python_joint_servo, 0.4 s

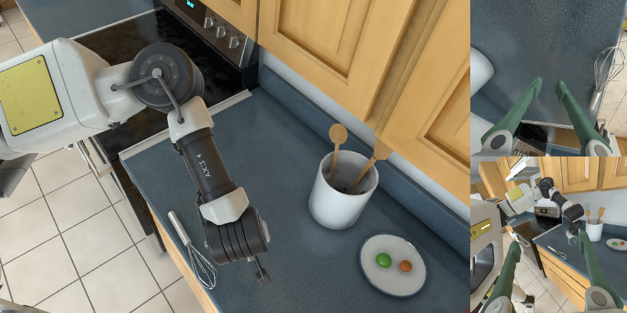R joints 73 52 -27 119 -50 39 -101, 447 -123 447, -10 99 -11, 99 10 -2, 124. L joints 128 20 -132 92 -77 8 -91, 559 347 101, -2 40 -92, -93 -35 -13, 30. Torso joints 524. Camera 594 -23 913, -10 61 -79, 99 16 -1
right.servo_j([1.266, 0.914, -0.467, 2.071, -0.879, 0.681, -1.768])
right.gripper.move(0.124)
left.servo_j([2.234, 0.347, -2.299, 1.610, -1.336, 0.137, -1.594])
left.gripper.move(0.030)
torso.move(0.524)

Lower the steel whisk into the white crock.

right.servo_j([1.265, 0.914, -0.467, 2.072, -0.879, 0.681, -1.769])
left.servo_j([2.225, 0.212, -2.323, 1.641, -1.320, 0.406, -1.253])
